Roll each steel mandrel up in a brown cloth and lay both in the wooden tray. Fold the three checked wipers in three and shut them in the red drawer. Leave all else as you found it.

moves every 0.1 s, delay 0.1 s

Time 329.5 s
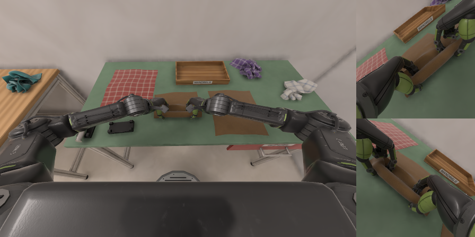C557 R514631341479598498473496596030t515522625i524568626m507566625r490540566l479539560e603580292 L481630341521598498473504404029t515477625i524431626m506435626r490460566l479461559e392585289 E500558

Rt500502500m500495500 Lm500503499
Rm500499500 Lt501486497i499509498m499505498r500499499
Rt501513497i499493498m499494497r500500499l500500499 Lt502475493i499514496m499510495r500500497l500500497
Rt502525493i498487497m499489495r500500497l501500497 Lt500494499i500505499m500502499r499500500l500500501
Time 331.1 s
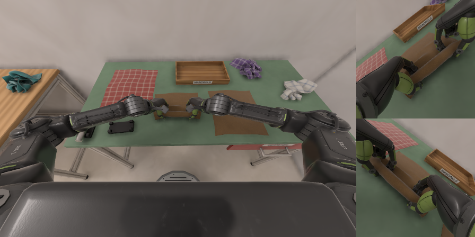C557 R513631340479598497473497596025t521523625i523565626m506560625r491541557l478541552e603580292 L481631341521598498474503404019t519472624i524435625m506440623r490459557l478459552e392585289 E500558

R501500499r499501499 L499498499m499512496
R501499499m500485493r500502499 L499496499r499498499
R501497500 L499495499i497517494
R501495499 L499494500t499471489i497518494m500512495
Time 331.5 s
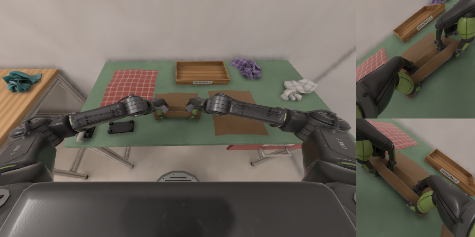C557 R513631340479598497473497596025t522522625i523564626m506560625r490543556l478542551e603580292 L481631340520598497474503404018t520471624i524435626m505441624r490457556l478458551e392585289 E500558

R501494499 L500492500m500512495
R501493499 L500491500
Lt498472489
R500495499i498482494
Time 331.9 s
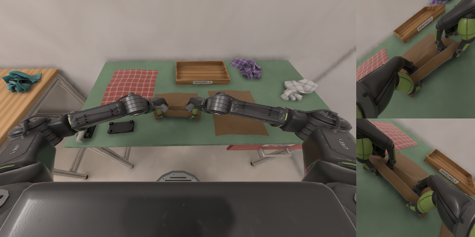C557 R514630340479598497473497596025t522522625i523564626m507560625r490543556l478542551e604580292 L481629340520598497474503404015t520469624i523435626m506442624r490457556l478458551e392584289 E500558

L500496499m500511495
Rm498482492
Li498518494
Rm499485493 Lm499509495
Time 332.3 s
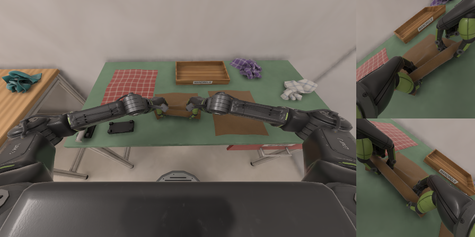C557 R514629340479598497473497596025t522522625i524565626m505559625r490543556l478542551e604579292 L481629340520598498474503404009t520465622i523436626m506445623r490457556l478458551e392584289 E500558

Lt498477491
Rt497538487
hold
Li499518494m501508496
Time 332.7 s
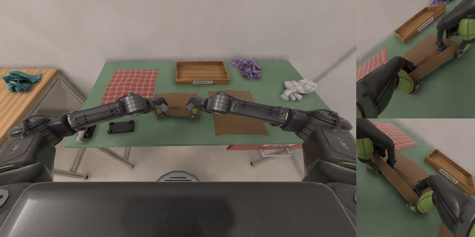C557 R514630340479598496473498596025t522522625i524565626m505559625r490543556l478542551e604579292 L481629340521598498474503403006t520463622i523436625m505447622r490457556l478458551e392584289 E500558

Rm500485493 L500498499
Lt498478491m500507497
R500497500
Ri497481493 Lt498477490m499508496
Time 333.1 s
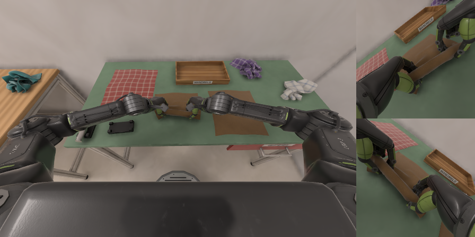C557 R514629340479598497473498596025t522522626i524565626m507559626r490543556l478542551e604579292 L480629341521598498474503403006t521463622i524437625m506448622r490457556l478458551e392584289 E500558

Rt497538486m498484492
hold
hold
hold
